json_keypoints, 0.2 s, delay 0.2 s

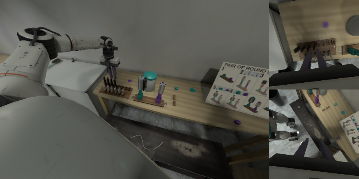R 443 -263 328, 9 28 -96, 95 -32 0, 51. L 486 535 121, 0 0 -100, 38 -93 0, 21. Base. Head 38 46. Camera 134 50 577, 55 43 -72, 61 -79 0
{"right": {"points": [431.7, -296.5, 442.8, 409.4, -251.8, 328.1, 476.4, -274.7, 327.9]}, "left": {"points": [486.6, 535.4, 240.6, 494.0, 515.7, 120.7, 478.3, 554.1, 120.6]}, "base": [0.0, 0.0, 0.000], "head": [0.661, 0.800]}

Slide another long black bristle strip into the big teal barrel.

{"right": {"points": [431.5, -296.7, 443.0, 409.2, -252.0, 328.3, 476.2, -275.0, 328.2]}, "left": {"points": [485.3, 534.1, 239.0, 493.1, 514.9, 119.0, 477.4, 553.3, 119.0]}, "head": [0.659, 0.800]}
